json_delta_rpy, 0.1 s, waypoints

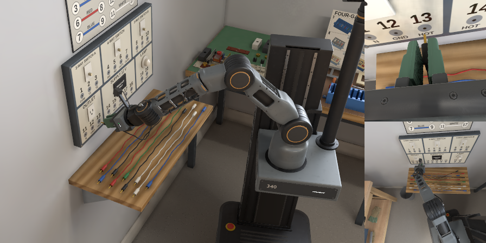R 118 -670 175, -24 -83 -50, -96 28 0, 11. Base. Camera 1388 -236 1213, -78 -10 -62, -15 99 3

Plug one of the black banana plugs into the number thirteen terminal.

{"arm": {"position": {"x": -4.2, "y": -12.1, "z": 0.5}, "rotation": {"roll": -0.1, "pitch": 0.0, "yaw": -0.3}, "grip": 0.00}}
